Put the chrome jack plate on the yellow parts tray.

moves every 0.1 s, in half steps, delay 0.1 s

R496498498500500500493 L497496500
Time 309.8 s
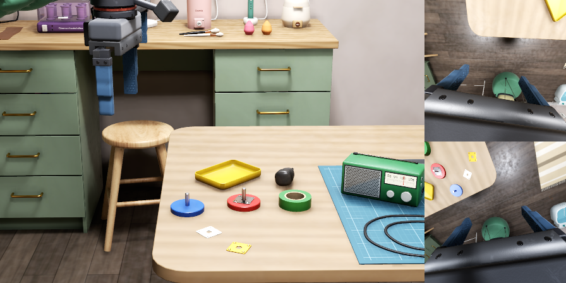C519 R467573507500600500482500402110e367535430 L458581653500600500482500402110e382542753

R506504508500502497500
R521512519499504493485 L497496497
R541526539497506490500
R556538555497506490492 L499498498
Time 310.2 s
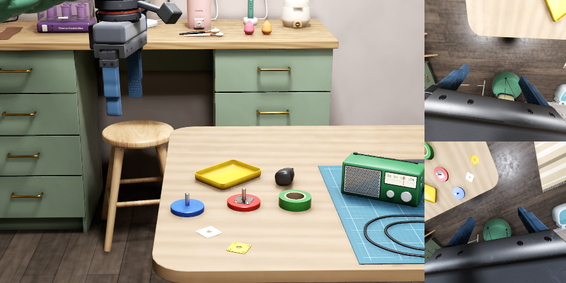C519 R470575510503600499480500402095e369536431 L458580653500600500482500402110e382542753

R565548568497506490500
R567548567498506488493e563520569
R569550570497506487500e563518575
R569546567497506487492
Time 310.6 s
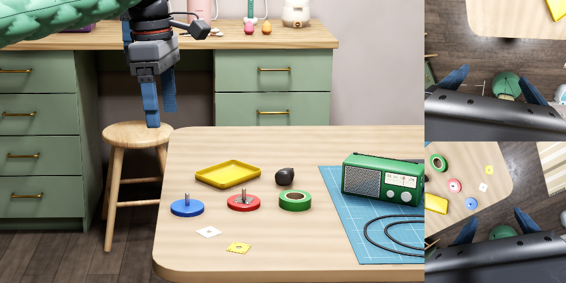C519 R483585524510599497476499403080e380539442 L458581653500600500482500402110e382542753

R569550570497506487500
R569550570497508487493
R571552569497508487500e559530592 L497496497
R568554566498506488493e553528591
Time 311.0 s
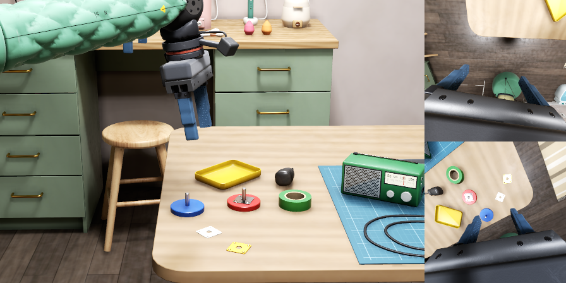C519 R498596539517598494471499404065e390544457 L458581653500600500482500402110e382542753

R564560564498506488500
R561566561497506487492
R553574554497506487500
R546580545497506487500
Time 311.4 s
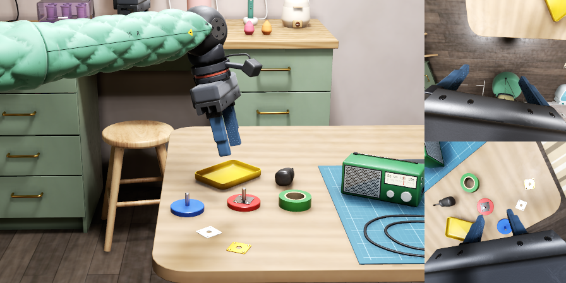C519 R512609552524597491466500406050e399549474 L458581653500600500482500402110e382542753

R530570527497504490500e523544562
R516556516e514536545
R504532505e510524531
hold
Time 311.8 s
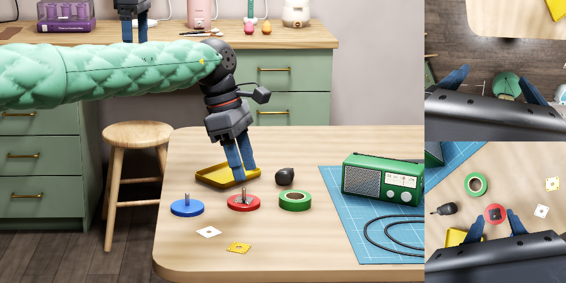C519 R518623558529595489464500407050e403556483 L458581653500600500482500402110e382541752

R499498498
hold
hold
hold
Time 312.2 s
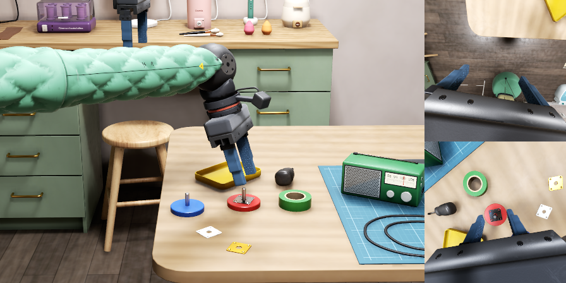C519 R518624558529595489464500407050e403557484 L458581653500600500482500402110e382542753

R496496498
R495492497
hold
L497496500
hold
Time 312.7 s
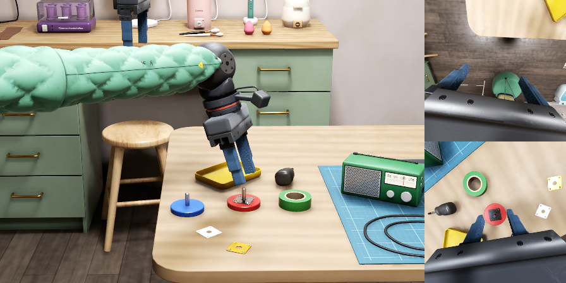C519 R517624558529595489464500407050e403557483 L458581653500600500482500402110e382542752

hold
R500510500500502500497
R501522502500504500493
R501532504500506500500
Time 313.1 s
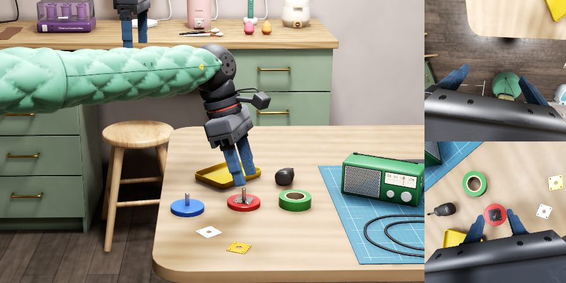C519 R518626558529595488463500407044e403557484 L458581653500600500482500402110e382542753

R501534504502506499497
R498532501
R499524498
R499512498500500500500
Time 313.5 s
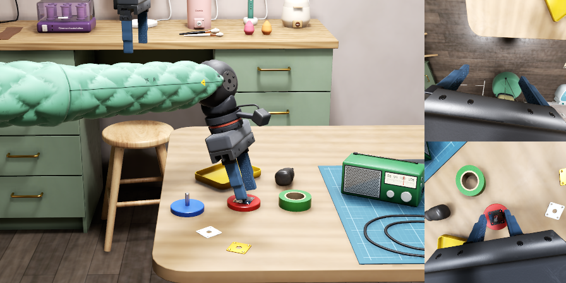C519 R518633559528595488460500408040e404562486 L458581653500600500482500402110e382542753

R499508498
R497506500
R496506498
hold
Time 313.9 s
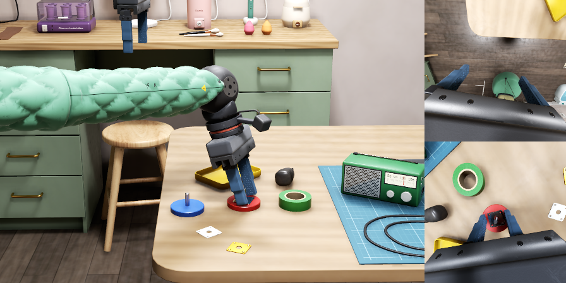C519 R518635559528595488460500408040e404564487 L458581653500600500482500402110e382542753

hold
R497504500500500500486
hold
hold
hold
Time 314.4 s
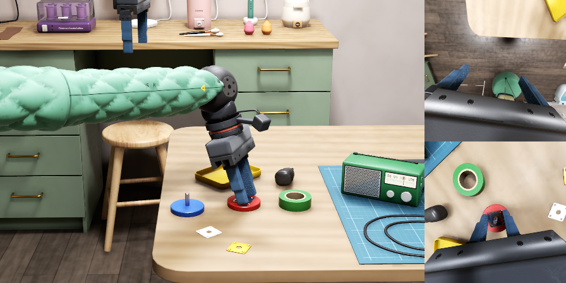C519 R518635559529595488460500408033e404564487 L458581653500600500482500402110e382542752

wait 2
R496500498501500502490
R496494498
R497486497
R499474498e503492516
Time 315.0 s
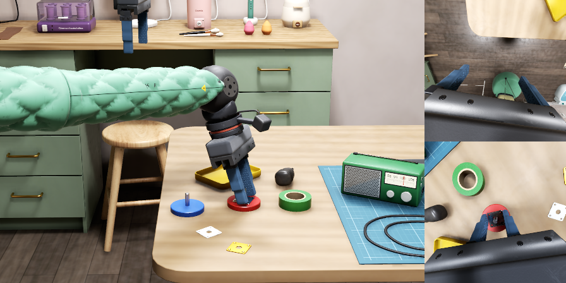C519 R518635559528595488461500408033e404564487 L458581653500600500482500402110e382542752

R497464500
R497454500
R495452507
R494446518
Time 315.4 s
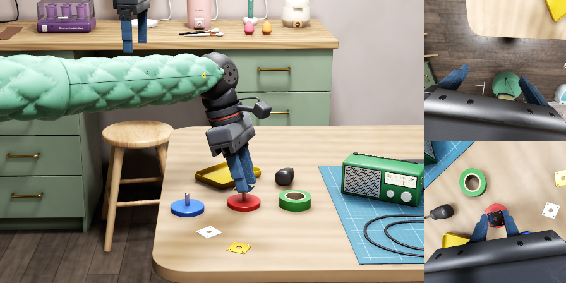C519 R518628559528595488460500408033e404560486 L458581653500600500482500402110e382541753

R488452544e512486539
R484466574e520490561
R480480598e520498577
R478494605e522510586
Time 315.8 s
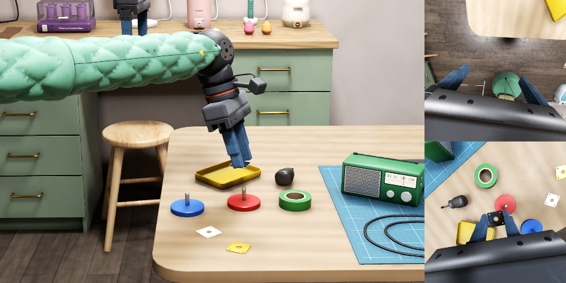C519 R516620570528595488460500408033e405555490 L458581653500600500482500402110e382542753

R479506596e518514581
R478530586500498500500e516530578
R485534563
R490534535
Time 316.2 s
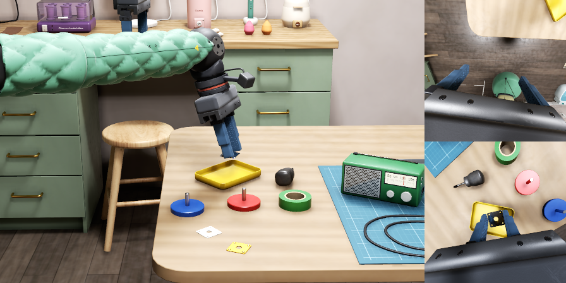C519 R512623589528595488461500408033e408556503 L458581653500600500482500402110e382542752

R494526515
R498512501502500499500 L496496495
hold
R497496497
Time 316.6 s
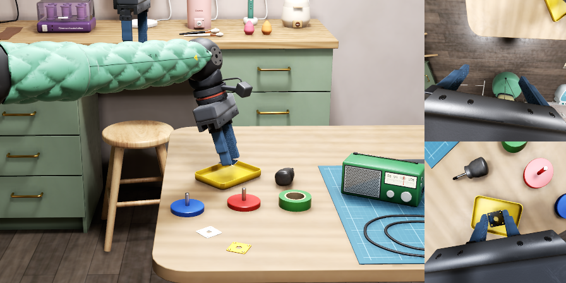C519 R512628593528595488461500408033e409560507 L458581652500600500482500402110e382542752

L497496500
R496504498
R496520498
R499530498
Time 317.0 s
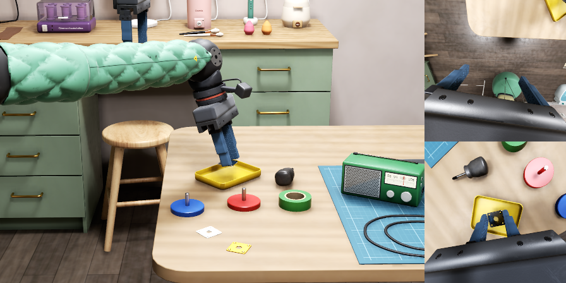C519 R511629593528595488461500408033e409560507 L458580653500600500482500402110e382542752

R499532498
R499522498499500498500
R496512498
R497504500
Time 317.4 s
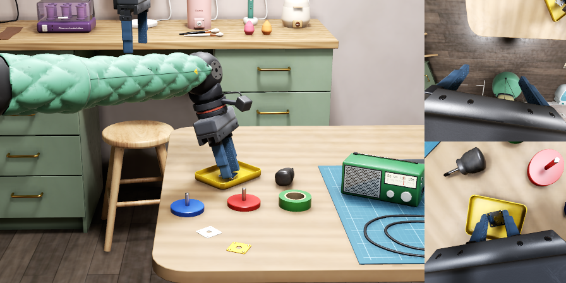C519 R512636592529595488461500408033e409564508 L458581653500600500482500402110e382542752

hold
hold
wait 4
R496496501
hold
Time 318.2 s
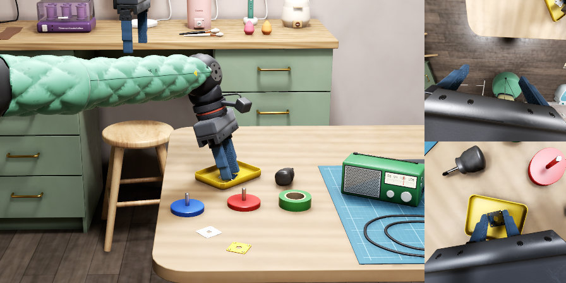C519 R512636593529595488461500408033e409565508 L458581653500600500482500402110e382542752

hold
hold
R499496498500500500510
R499496498500500500504
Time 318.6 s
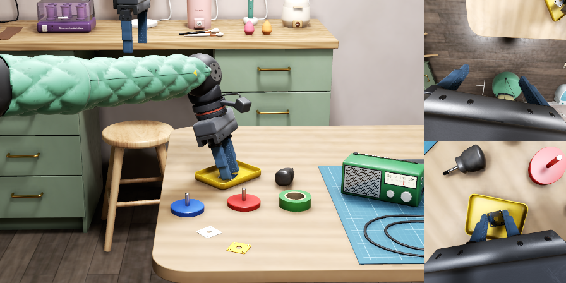C519 R511636593529595488461500408033e409565508 L458581653500600500482500402110e382542752

R497486500e504498523
R496468498
R493442501500500500514
R487420503
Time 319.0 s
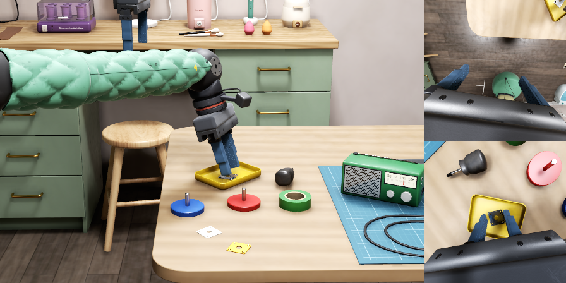C519 R511633593529595488461500408037e409562508 L458580653500600500482500402110e382541752

R478404508500500500529e504462507
R469408510e501456502
R469420510500500500514
R475444508
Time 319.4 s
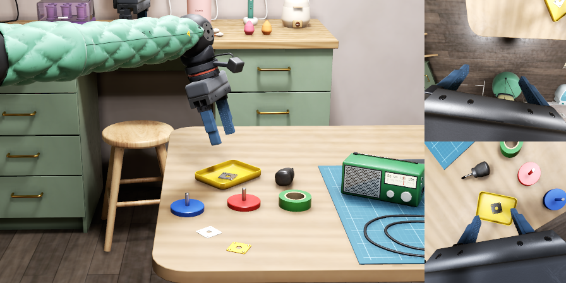C519 R507615595529595488461500408076e409553505 L458581653500600500482500402110e382541753

R485464504
R493484501
hold
hold
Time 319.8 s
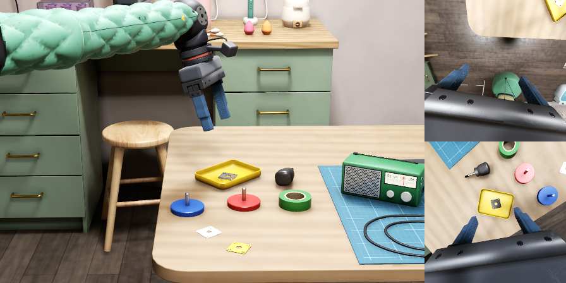C519 R505609596528595488461500408080e409549504 L458581653500600500482500402110e382542752

hold
hold
hold
hold
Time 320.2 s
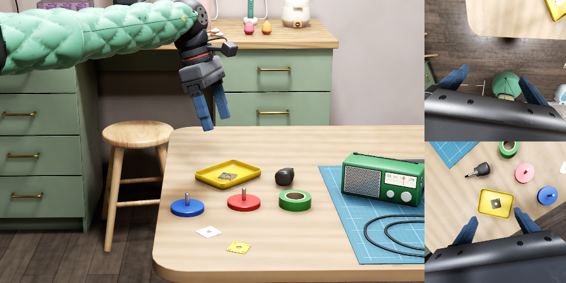C519 R505609596528595488461500408080e409549504 L458581653500600500482500402110e382542752

hold
hold
hold
hold
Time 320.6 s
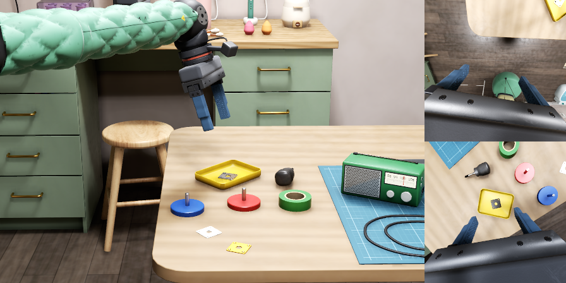C519 R505609596528595488461500408080e409549504 L458581653500600500482500402110e382542752

done
